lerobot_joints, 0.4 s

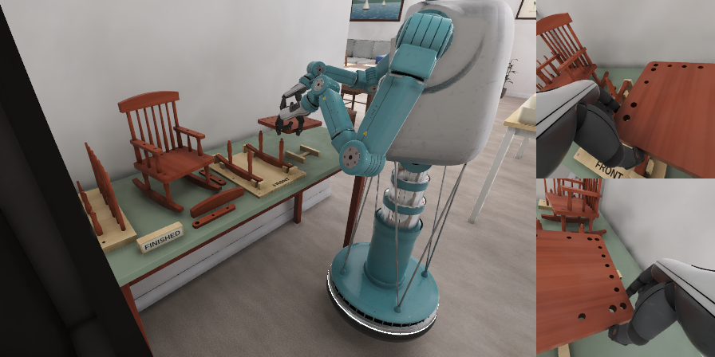R joints 42 32 -41 99 53 -64 25, 515 -102 892, -15 33 -93, 92 40 -1, 28, tips 10 16 124, 14 76 125, 6 43 68. L joints 17 15 -37 127 -8 -94 73, 439 97 892, 17 -33 -93, -89 -46 0, 34, tips 10 -13 124, 13 -82 125, 7 -43 70. Torso joints 319. Base. Camera 49 1034 1260, 39 -78 -49, -89 -45 0
{"right_j1.pos": 42.3, "right_j2.pos": 32.4, "right_j3.pos": -41.3, "right_j4.pos": 99.3, "right_j5.pos": 53.4, "right_j6.pos": -63.8, "right_j7.pos": 24.5, "right_grip.pos": 30, "right_thumb_x.pos": 9.5, "right_thumb_y.pos": 16.4, "right_thumb_z.pos": 123.7, "right_index_x.pos": 14.1, "right_index_y.pos": 76.4, "right_index_z.pos": 125.0, "right_middle_x.pos": 6.3, "right_middle_y.pos": 43.4, "right_middle_z.pos": 68.4, "left_j1.pos": 17.2, "left_j2.pos": 15.3, "left_j3.pos": -37.3, "left_j4.pos": 127.3, "left_j5.pos": -8.4, "left_j6.pos": -93.8, "left_j7.pos": 72.9, "left_grip.pos": 36, "left_thumb_x.pos": 10.2, "left_thumb_y.pos": -13.3, "left_thumb_z.pos": 123.9, "left_index_x.pos": 13.5, "left_index_y.pos": -82.4, "left_index_z.pos": 125.1, "left_middle_x.pos": 6.5, "left_middle_y.pos": -43.1, "left_middle_z.pos": 70.2, "t1.pos": 319.4, "forward.pos": 0.0, "left.pos": 0.0, "turn_left.pos": 0.0}

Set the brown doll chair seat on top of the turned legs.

{"right_j1.pos": 49.7, "right_j2.pos": 17.9, "right_j3.pos": -46.1, "right_j4.pos": 85.6, "right_j5.pos": 47.0, "right_j6.pos": -63.2, "right_j7.pos": 26.4, "right_grip.pos": 27, "right_thumb_x.pos": 15.5, "right_thumb_y.pos": 18.4, "right_thumb_z.pos": 123.7, "right_index_x.pos": 15.2, "right_index_y.pos": 75.9, "right_index_z.pos": 125.0, "right_middle_x.pos": 6.3, "right_middle_y.pos": 43.6, "right_middle_z.pos": 71.9, "left_j1.pos": 17.9, "left_j2.pos": 24.3, "left_j3.pos": -25.5, "left_j4.pos": 124.3, "left_j5.pos": 5.4, "left_j6.pos": -85.9, "left_j7.pos": 68.1, "left_grip.pos": 20, "left_thumb_x.pos": 15.2, "left_thumb_y.pos": -15.3, "left_thumb_z.pos": 124.0, "left_index_x.pos": 15.7, "left_index_y.pos": -77.6, "left_index_z.pos": 125.2, "left_middle_x.pos": 6.4, "left_middle_y.pos": -43.1, "left_middle_z.pos": 72.1, "t1.pos": 319.7, "forward.pos": 0.0, "left.pos": 0.1, "turn_left.pos": 0.0}
